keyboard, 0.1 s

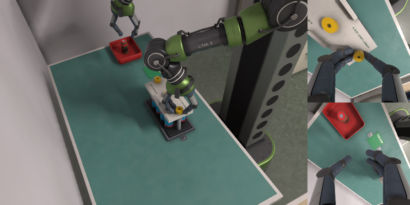R -150 657 932, 0 100 0, 99 0 -12, 34, tips 0 -26 145, 12 25 147, -12 25 147. L 45 725 577, -1 100 0, 95 1 -32, 28, tips 0 23 145, 12 -22 146, -12 -22 147. Base. Camera 1557, -4 76 64, 100 6 0

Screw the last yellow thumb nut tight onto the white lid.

R> x1 L> q13
